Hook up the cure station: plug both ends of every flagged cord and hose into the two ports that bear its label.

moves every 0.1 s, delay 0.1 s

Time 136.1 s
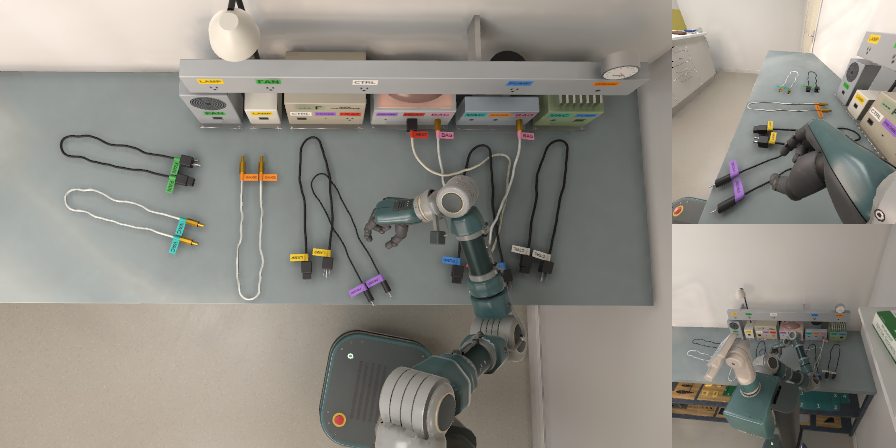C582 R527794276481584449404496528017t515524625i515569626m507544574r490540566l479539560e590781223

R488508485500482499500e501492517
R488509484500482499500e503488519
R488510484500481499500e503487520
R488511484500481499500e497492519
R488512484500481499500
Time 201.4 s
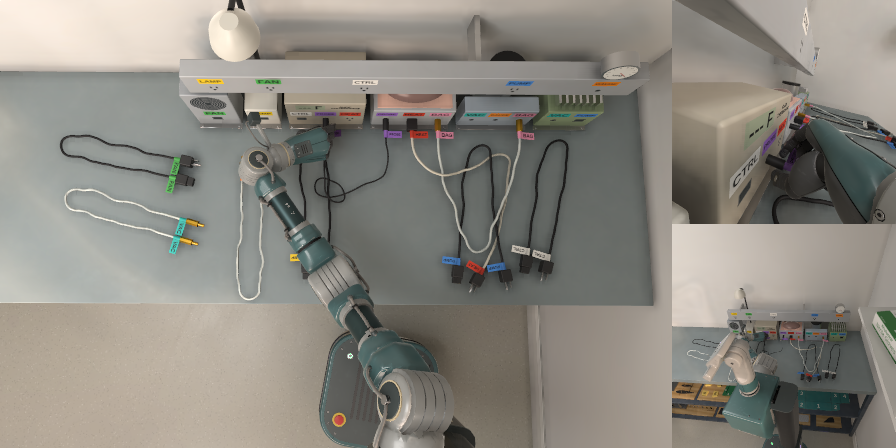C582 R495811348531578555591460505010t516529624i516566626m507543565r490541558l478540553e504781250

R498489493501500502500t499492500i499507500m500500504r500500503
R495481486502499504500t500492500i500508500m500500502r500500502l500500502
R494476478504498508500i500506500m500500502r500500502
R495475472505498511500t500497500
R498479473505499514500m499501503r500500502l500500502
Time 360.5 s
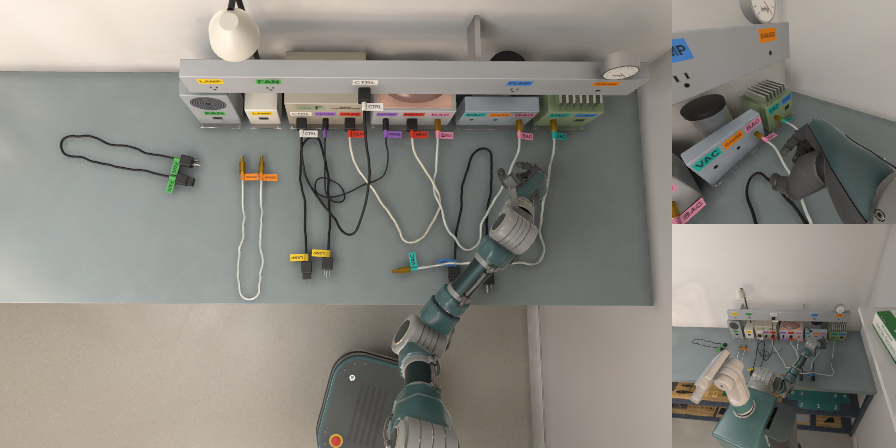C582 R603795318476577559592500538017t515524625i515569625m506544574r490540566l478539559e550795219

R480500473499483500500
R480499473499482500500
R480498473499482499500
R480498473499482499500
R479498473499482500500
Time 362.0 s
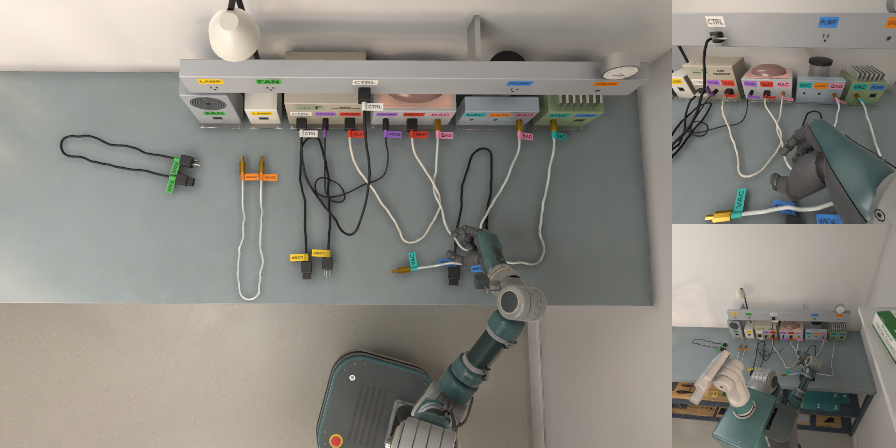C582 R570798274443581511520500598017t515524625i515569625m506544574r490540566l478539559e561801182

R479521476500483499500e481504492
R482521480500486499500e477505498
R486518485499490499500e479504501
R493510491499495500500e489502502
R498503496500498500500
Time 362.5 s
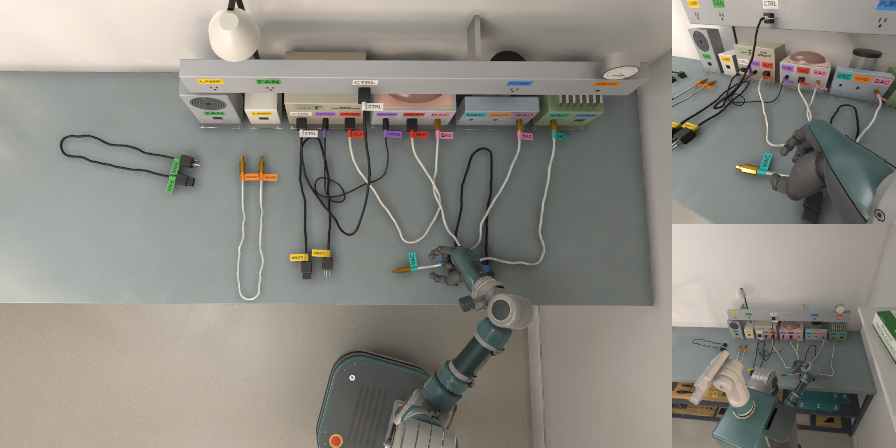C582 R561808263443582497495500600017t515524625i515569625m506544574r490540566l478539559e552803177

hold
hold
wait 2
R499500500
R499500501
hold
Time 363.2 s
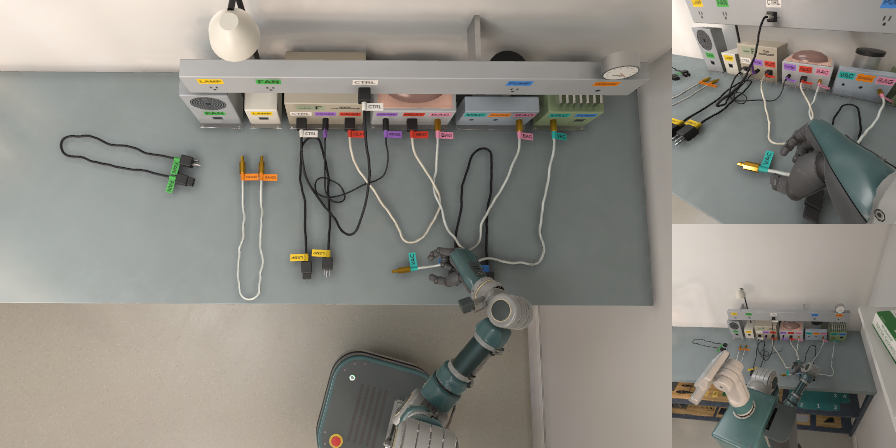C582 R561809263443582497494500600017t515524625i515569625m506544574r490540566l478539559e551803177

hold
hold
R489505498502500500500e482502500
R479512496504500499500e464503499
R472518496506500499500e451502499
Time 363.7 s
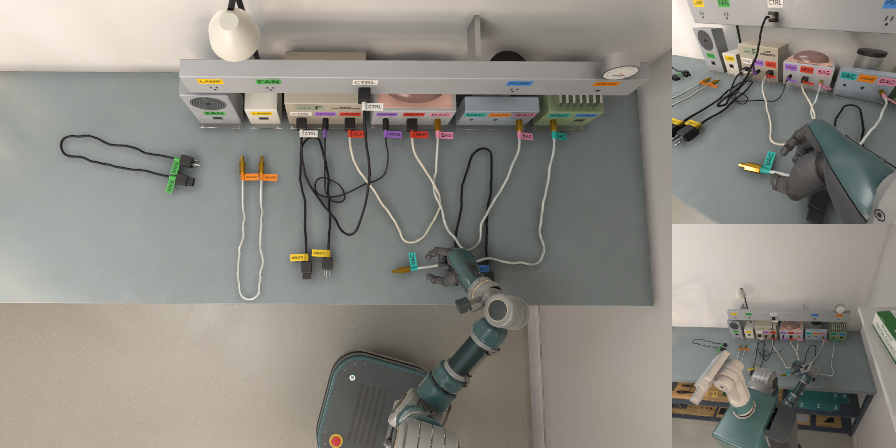C582 R558810263443582498494498600017t515524625i515569625m506544574r490540566l478539559e549803177

R471521496506500499500e448499500
R479522497e457497503
R489519498e471497507
R496511499e483498509
R499505499e490499508
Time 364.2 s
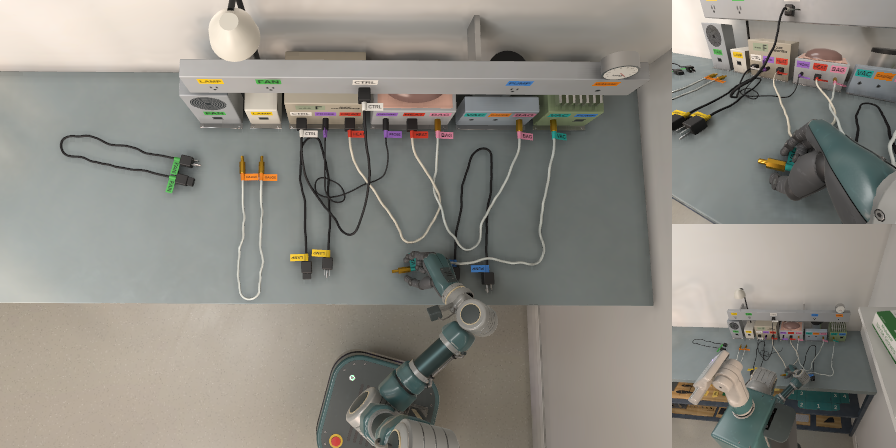C582 R548820262444583504494492599016t517525625i515569625m506544574r490540566l478539559e525803178

Re495499504
Rt496498500
Rt495497500
R499503499501499500500t494497500
Rt493496500
Rt492496500
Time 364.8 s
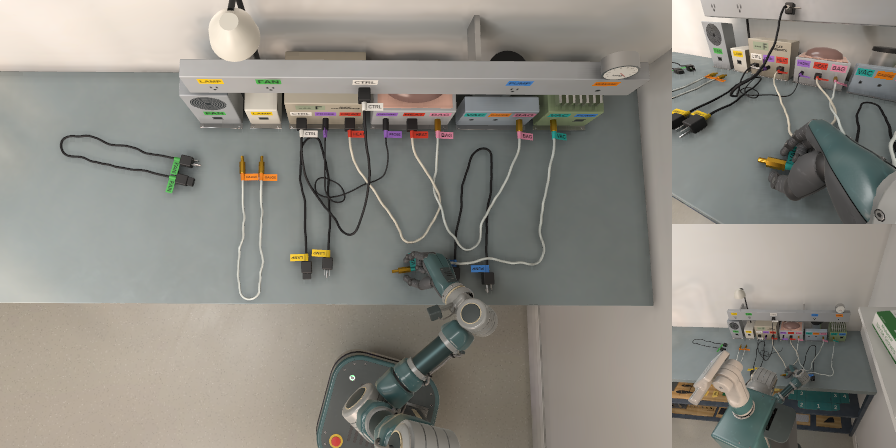C582 R548820262444583503493492599015t519526624i515569625m506544574r490540566l478539559e523803180

Rt494499500i500498500
Rt496502500i500496500
hold
Ri500496500
Rt496502501i500496500
Ri500496500
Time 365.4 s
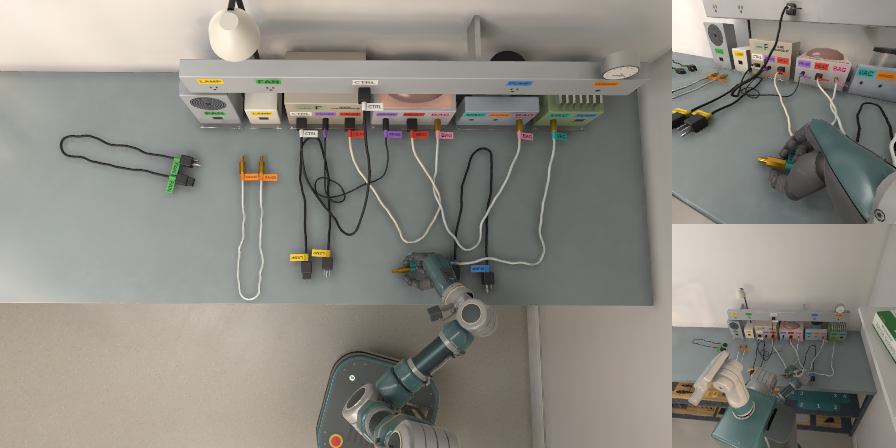C582 R548820262444583503493492599013t519527624i516565625m506544574r490540566l478539559e523803180

Rt496503500i500495500
Rt496505500i500495500
Ri500495500
Rt496505500i501495500
Rt496501500i500499500
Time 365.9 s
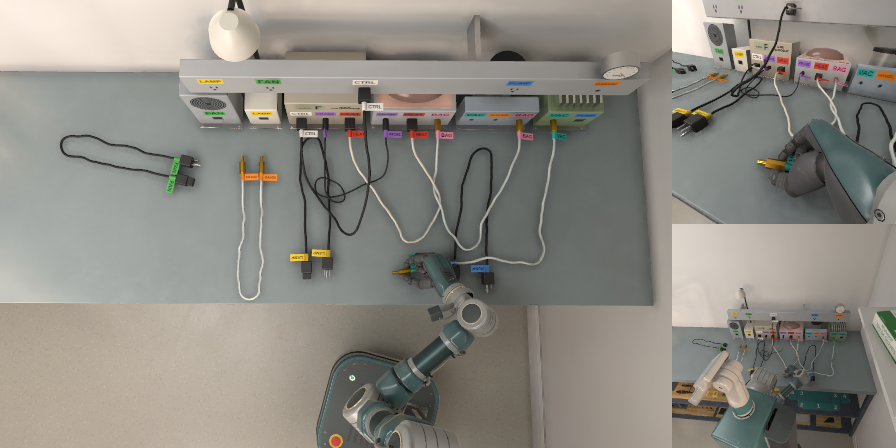C582 R548820261444583503493492599007t519529625i516559626m506544574r490540566l478539559e523803180

Rt497513496i502488495m500500498r500500499l501500499
Rt498524491i504477489m500500497r500500497l501500497
Rt499533485i506470484
Rt499532486m500500497r500500497
R499499500m500500497r500500497l500500498e495499503
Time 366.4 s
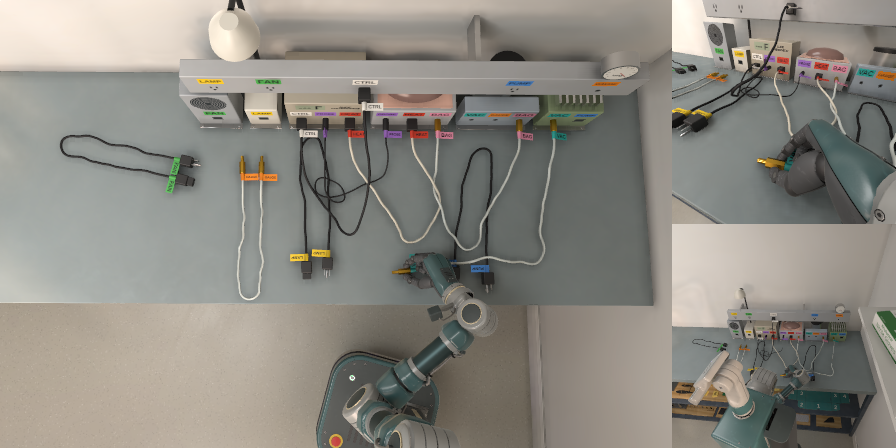C582 R548821262444583503493492599003t520532624i517556625m506544572r490540564l479539557e523803180

R499496500m500500497l500500498e492499508
R499489500m500500497r500500497l500500498e490498514
R500482499500501500500t499523491i504477489m500500497r500500497l501501498e488497519
R501474501500502500500t498515495i503485494m500500497l500501498e493497521
R503471502499503500500t498514496i502486495m500500497r500501497l500501498e502499516
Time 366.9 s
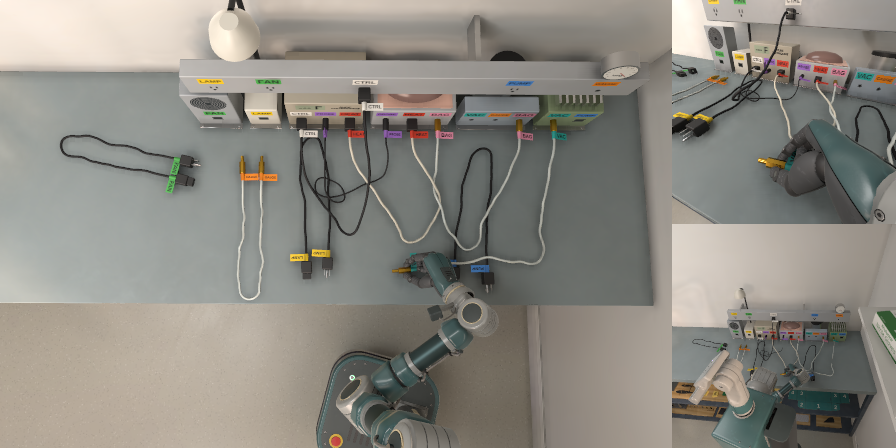C582 R547817262444583504494491599003t519532624i516557625m507544568r490540560l479540554e519802185

R502480502m500500497l500500498
R501492500m500500497l500501498
hold
Rt501515495m500501499r500502499
hold
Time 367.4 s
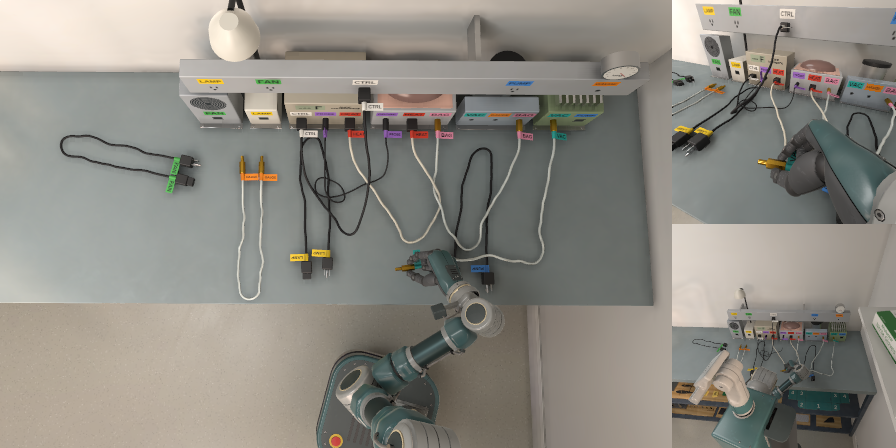C582 R548808263444583504496492600004t517531625i516557625m507544563r490541557l478541551e519801190

R501498500500501500500
R505486506499506500500
R509474514498511500500
R512469519498515500500
R514469522497517501500
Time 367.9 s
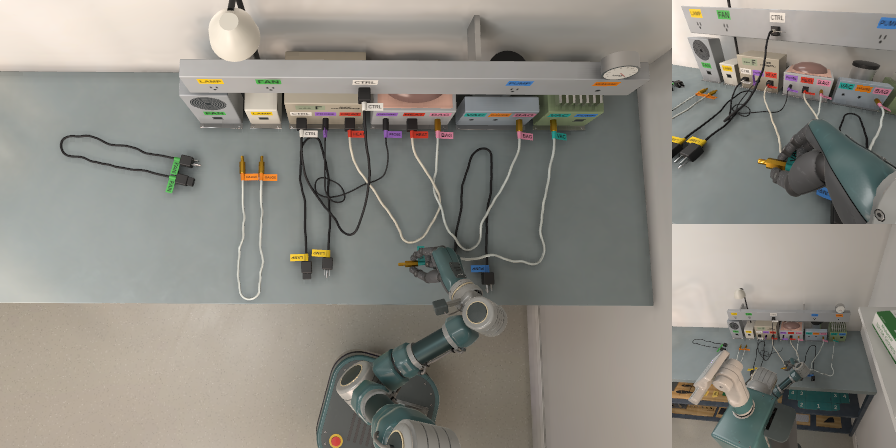C582 R551801267445583509507494600004t518532624i516557625m507545563r490542556l478542551e520801197

R514472523497519501500e500493532
R514476524497519501500e499491530
R514480523497519501500e499491527
R515483523497518501500t502515496r499501500
R515486523497518502500
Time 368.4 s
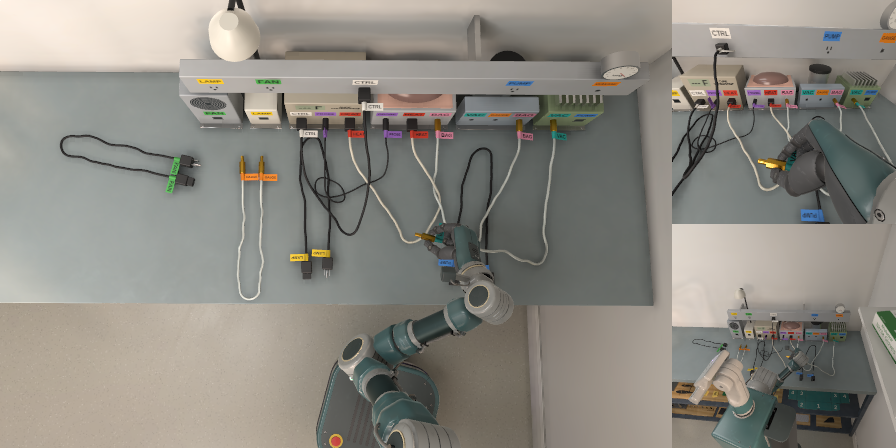C582 R558789280448583521538500593004t518532624i516557625m507545563r490542556l478542551e520797209

R514488523497519502500
R514491523498519502500
R514494523498519502500
R514497523498519502500
R514499523498519502500t501518494i503483493
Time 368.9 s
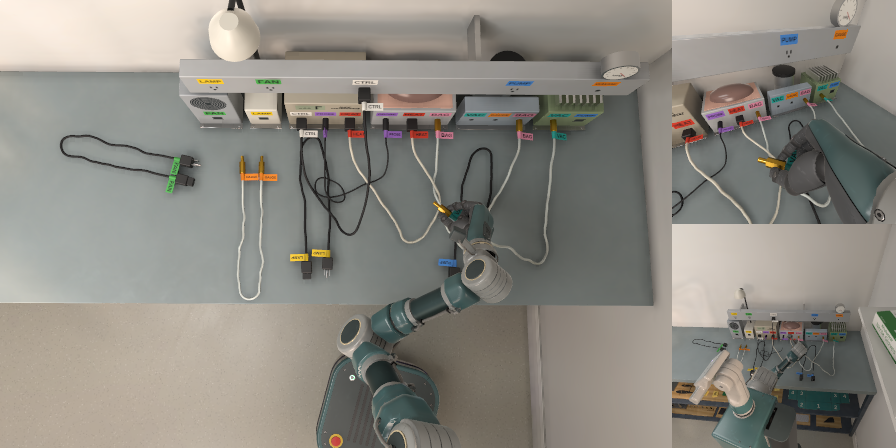C582 R566784293454582534567507574004t519532625i516557625m507545563r490543556l478542551e519792220

R514502523498518502500t502521492i504480491
R514504523498518503500t502524490i505477489
R514507524499519503500t502527489i505474488
R514510524499519503500t501529487i505472485
R514512523499519503500t500530486i506470484
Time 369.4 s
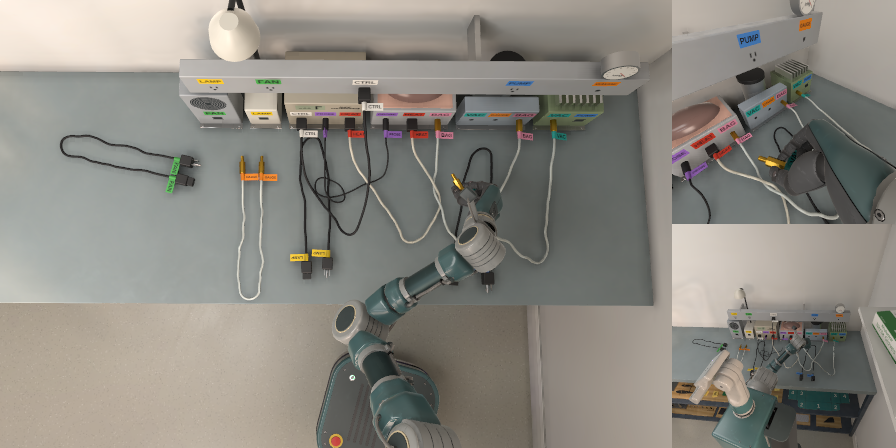C582 R574786307463581545587514547003t521533624i516557625m507545563r490543556l478542551e516787228

R514515523499519503500
R514518523500519503500t500529487
R513521523500518503500
R514526524500518503500
R514530525500518504500e509490514
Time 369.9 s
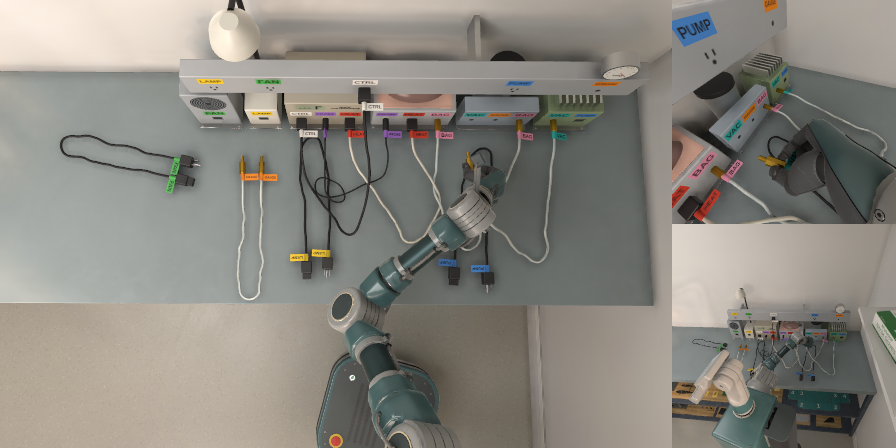C582 R582794321475580554597520514003t521533624i516557625m507545563r490543556l478542551e514781235

R511531529500516503500e515490516
R509530533500512502500
R505522532500507501500
R501511527
R500503514
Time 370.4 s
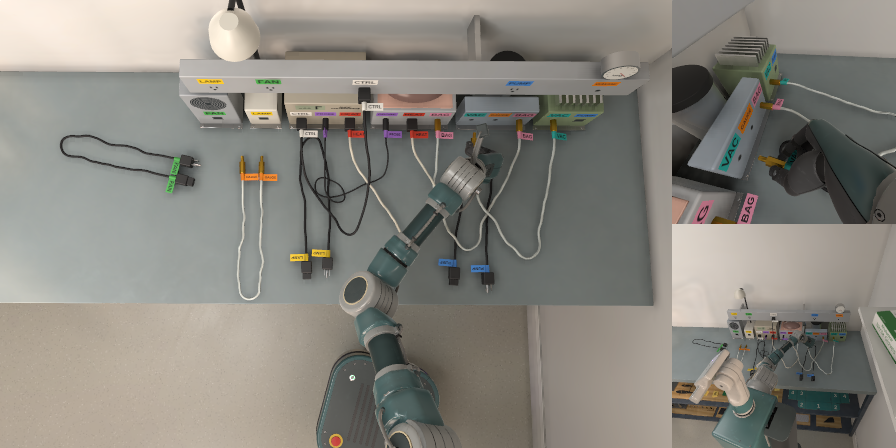C582 R587810338485580559596525490003t521533624i516557625m507545563r490543556l478542551e521775243

R500500503501500500500
Rt499526489i505473486r500500499
Rt498518493i504480491m500500499
Rt497512496i502486494
hold
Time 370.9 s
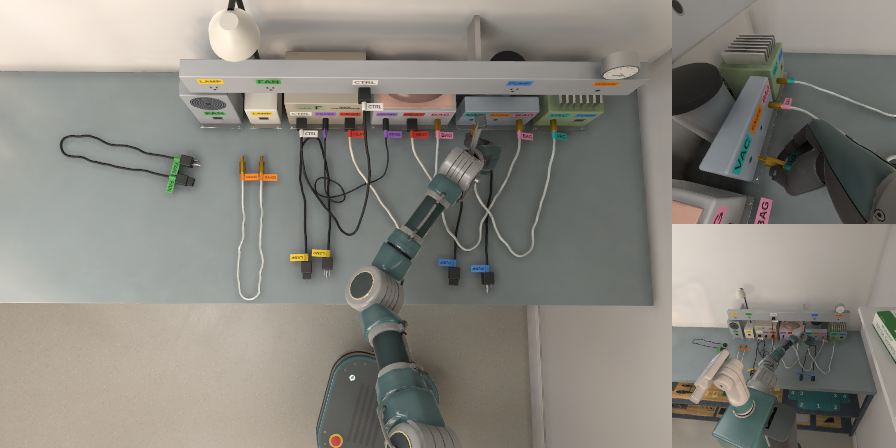C582 R587811342486579559596525490003t521533624i516557625m507545563r490543556l478542551e524773245

R501499498i502486495
R502499498t499514496
hold
hold
hold
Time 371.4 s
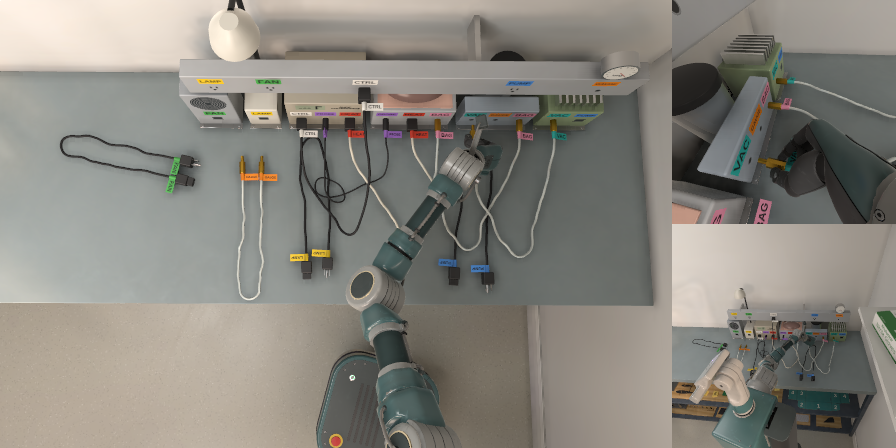C582 R588811342486579559596525490004t518532624i516557625m507545562r490543556l478542551e524773245

R499500503
R498500507
R498500507
R499499504
R500499502t501514496m500500501
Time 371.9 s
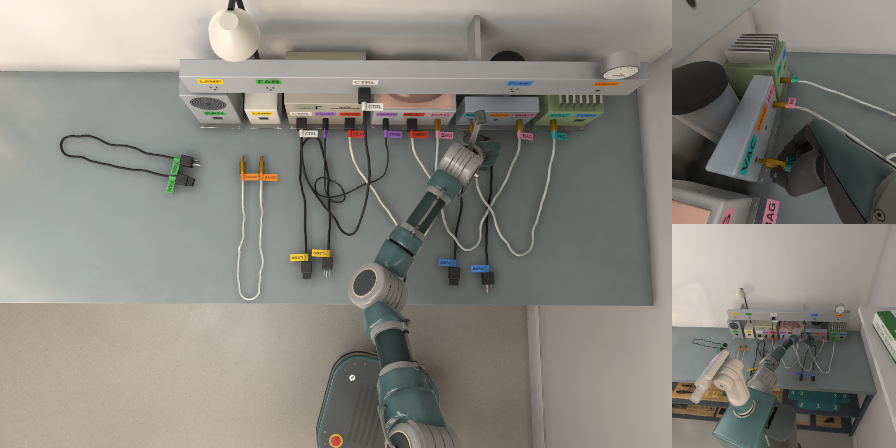C582 R587812345486579559596525490004t518532624i516557625m507545562r490543556l478542551e525772246

R500499501
R501499501
R501499501
hold
R500499499
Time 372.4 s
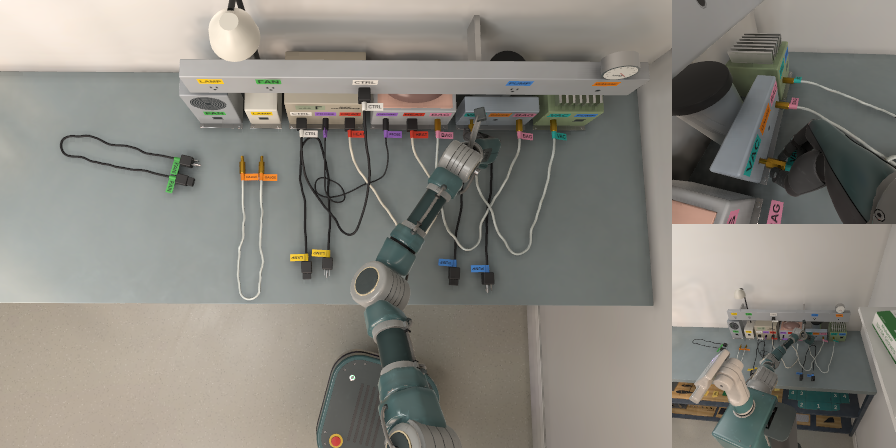C582 R587812346486579559596525490004t519532624i516557625m507545563r490543556l478542551e526771247

hold
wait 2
R501500500502499500500
R501500501503498500500
R501500502
R500499503t502516495i503484494
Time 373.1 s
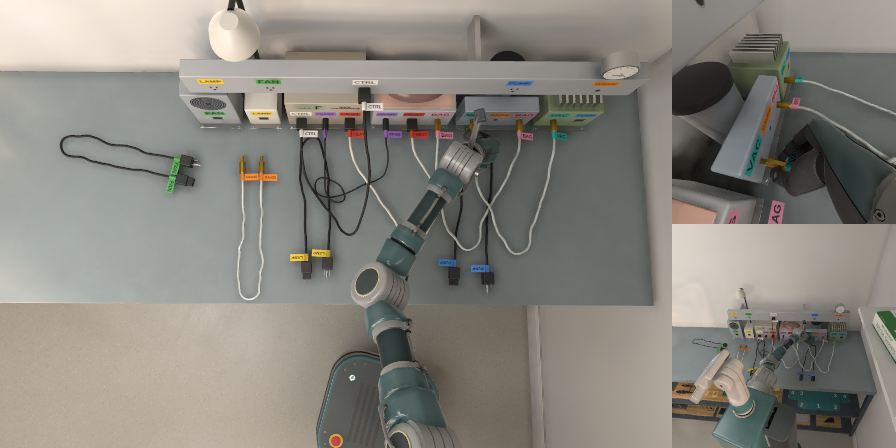C582 R587812347485578561596525492004t518532624i516557625m507545563r490543556l478542551e526772247

R499499504t503519493i504481492
R499499504t504522492i504478490
R499499504t504525490i504475488
R499498503t503527489i502471485
Rt504530487i504469484
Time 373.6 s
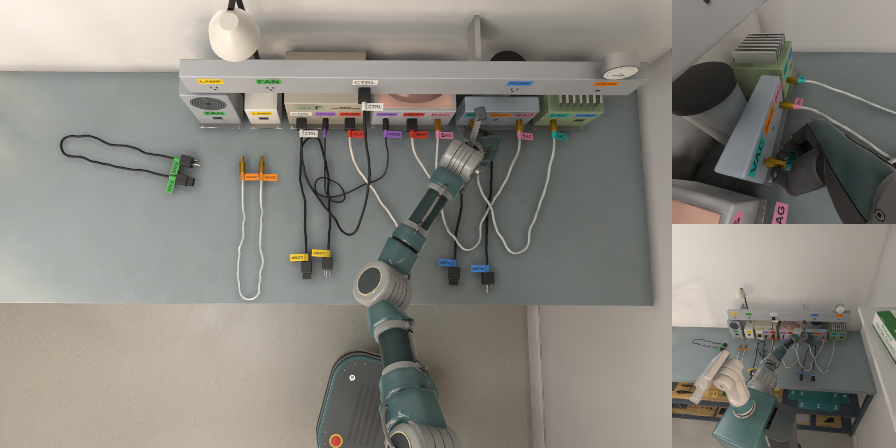C582 R587812348485578561596525492004t519533624i518557626m507545563r490543556l478542551e527771248

Ri506470484
hold
Rt505530487i506470484
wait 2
R501500500
R502500499t504523491i505477489
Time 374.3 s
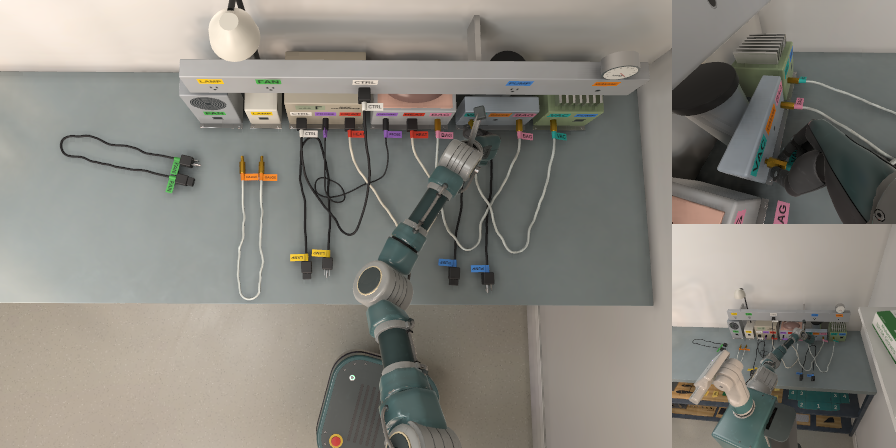C582 R587812348485578561596525492003t518533624i516557625m507545563r490543556l478542551e527771248

Rt501508498i501492498
Rt499500500i500501500
Rt500499500i500501500
Rt501498500i500502500
Rt501498500i500502500
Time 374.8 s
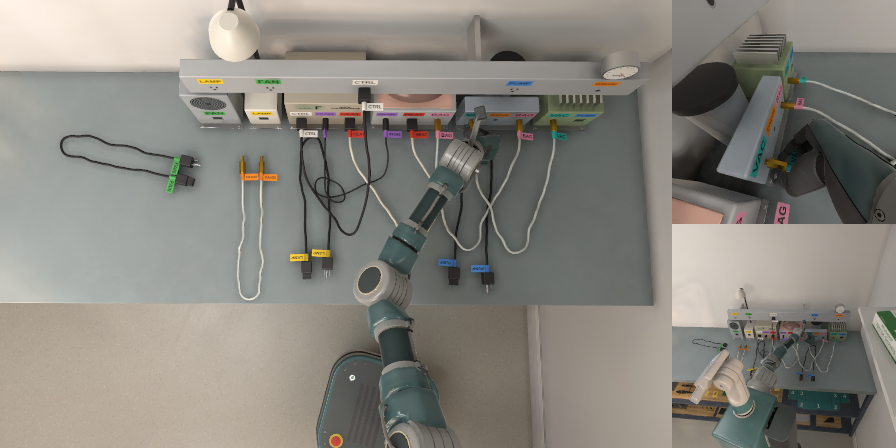C582 R587812349485578561596525492007t518530624i516559626m507545563r490543556l478542551e527771248

Rt500495500i499507500m500499502r500499501l500499501
Rt498492500i499509500m500501504r500499502
Rt497494500m500500505r500499505l501498505
Rt498498500m500497505r500499504l501499504
Rm500497505r500499507
